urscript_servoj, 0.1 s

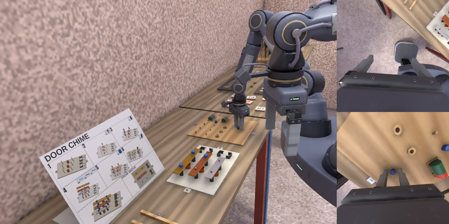R joints 50 30 -3 119 -36 18 -44, 263 -453 15, 0 0 -100, 43 -90 0, 29. L joints -11 -4 -10 101 -21 83 3, 349 302 359, 0 0 -100, 0 -100 0, 110. Torso joints 583. Base. Camera 561 829 651, 5 -92 -38, -100 -1 -9
servoj([0.8646, 0.5298, -0.0554, 2.0802, -0.6291, 0.3107, -0.7679]) # right
rq_move(188) # right
servoj([-0.1850, -0.0623, -0.1754, 1.7701, -0.3639, 1.4457, 0.0584]) # left
rq_move(0) # left
set_torso([0.583])
set_base([0.000, 0.000, 0.0000])

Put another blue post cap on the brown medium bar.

rq_move(255) # right
